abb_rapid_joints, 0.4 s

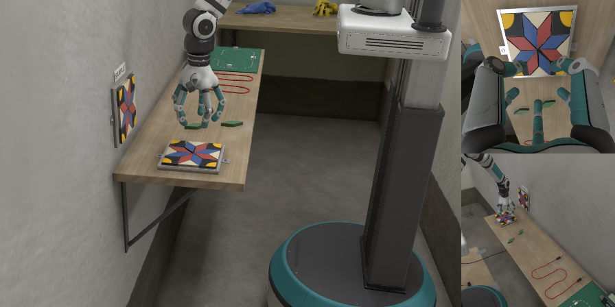R joints -36 50 94 0 35 89, 523 333 106, 1 0 -100, 61 -80 1, 76, tips 0 -46 147, 43 -14 147, 27 37 146, -27 37 146, -44 -14 146. Torso joints 797. Base. Camera 238 1623 645, 13 -89 -44, -99 -16 4
MoveAbsJ [-35.8,49.8,94.0,-0.5,35.4,88.9], vmax, fine, tool0;
g_MoveTo 75.9;
Set_thumb [0.0,-46.0,146.7];
Set_index [43.2,-14.3,146.5];
Set_middle [27.2,37.2,146.5];
Set_ring [-26.9,36.9,146.5];
Set_little [-43.5,-14.2,146.4];
Set_torso [797.0];
Set_base [0.0,0.0,0.0];

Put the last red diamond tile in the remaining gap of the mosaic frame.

MoveAbsJ [-28.7,39.7,108.0,0.1,32.1,81.3], vmax, fine, tool0;
g_MoveTo 76.1;
Set_thumb [0.0,-46.3,146.7];
Set_index [43.2,-14.2,146.5];
Set_middle [27.2,37.4,146.4];
Set_ring [-27.2,36.7,146.4];
Set_little [-43.7,-14.4,146.4];
